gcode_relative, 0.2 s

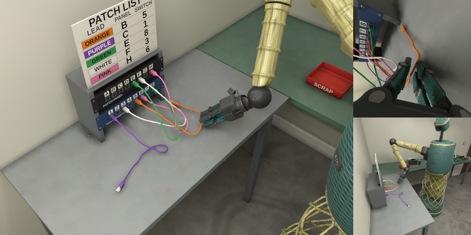R 572 -349 35, 80 2 -60, -60 -1 -80, 16. Base. Camera 496 615 1029, 14 -68 -72, -98 -18 -2

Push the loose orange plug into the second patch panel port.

G91 G1 X0.2 Y-0.2 Z0.4
